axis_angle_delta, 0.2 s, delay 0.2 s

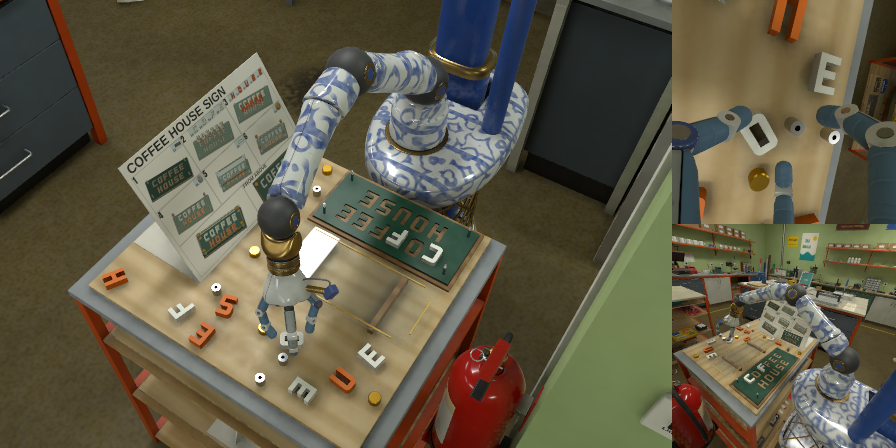R 726 81 68, 32 28 -91, 91 -36 21, 65, tips 0 -40 147, 35 20 147, -35 20 147. Base. Camera 1217 479 1209, -53 -32 -79, -54 84 1

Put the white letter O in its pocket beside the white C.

position: -0.1 -0.1 -2.7; rotation: 0.00 0.05 1.00 1.4; gripper: 6.5; thumb: 0.0 0.0 0.0; index: 0.0 0.0 0.0; middle: 0.0 0.0 0.0
base: 0.0 0.0 0.0
